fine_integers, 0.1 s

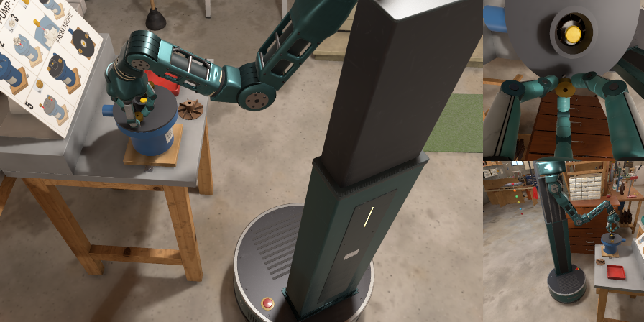R 267 423 205, -1 0 -100, -78 -63 1, 21, tips 0 -17 151, 18 10 152, -17 10 152. Base. Camera -533 507 1050, 54 -25 -81, -42 -91 0
26721,42262,20517,28277,-13563,-72,2141,0,-1653,15142,1760,1016,15178,-1746,1008,15180,0,0,0

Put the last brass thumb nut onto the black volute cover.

26749,42371,20206,28273,-13569,-77,671,0,-195,14368,-347,-188,13976,352,-191,13981,11,0,1
